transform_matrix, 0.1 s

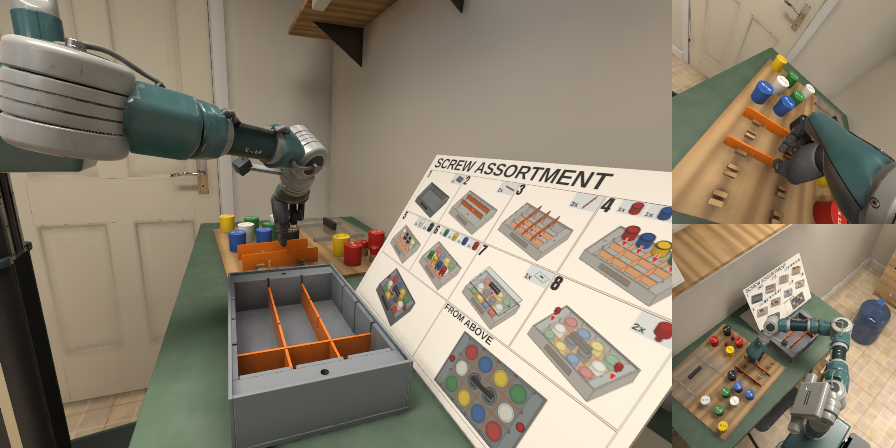R 469 -218 955, 0 5 -100, 8 99 5, 3, tips 15 33 124, 16 60 125, 6 43 74, -10 40 66, -21 39 59. Base. Camera 284 -881 1162, 42 88 -25, 91 -42 3
matrix: -0.996 0.085 -0.001 0.469 0.085 0.995 0.053 -0.218 0.005 0.053 -0.999 0.955; gripper: 0.003; thumb: 0.015 0.033 0.124; index: 0.016 0.060 0.125; middle: 0.006 0.043 0.074; ring: -0.010 0.040 0.066; little: -0.021 0.039 0.059
base: 0.000 0.000 0.000

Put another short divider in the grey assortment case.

matrix: -0.996 0.085 -0.001 0.468 0.085 0.995 0.053 -0.218 0.006 0.053 -0.999 0.942; gripper: 0.004; index: 0.015 0.060 0.125; ring: -0.010 0.040 0.065
